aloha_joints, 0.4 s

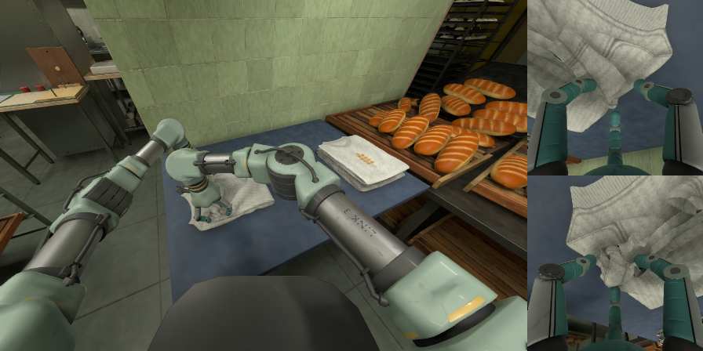R joints 89 -21 -104 56 122 -104 152, 487 167 46, 9 -16 -98, 74 -65 17, 62, tips 0 -39 147, 34 20 147, -33 19 147. L joints 70 28 -55 54 104 -108 -33, 664 258 48, 12 -20 -97, -5 98 -21, 62, tips 0 39 147, 34 -19 147, -34 -20 147. Torso joints 323. Base. Head 0 42. Camera 111 3 564, 74 0 -67, 0 -100 0
[1.228, 0.490, -0.960, 0.950, 1.818, -1.884, -0.569, 0.44, 0.000, 0.039, 0.147, 0.034, -0.019, 0.147, -0.034, -0.020, 0.147, 1.556, -0.372, -1.816, 0.981, 2.135, -1.807, 2.657, 0.44, 0.000, -0.039, 0.147, 0.034, 0.020, 0.147, -0.033, 0.019, 0.147, 0.323, 0.000, 0.000, 0.000, 0.000, 0.735]

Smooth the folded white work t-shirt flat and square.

[1.248, 0.491, -0.969, 0.959, 1.835, -1.919, -0.552, 0.44, 0.000, 0.039, 0.147, 0.035, -0.020, 0.146, -0.035, -0.020, 0.147, 1.578, -0.363, -1.798, 0.994, 2.161, -1.819, 2.657, 0.44, 0.000, -0.039, 0.147, 0.034, 0.020, 0.147, -0.034, 0.020, 0.147, 0.323, 0.000, 0.000, 0.000, 0.000, 0.735]
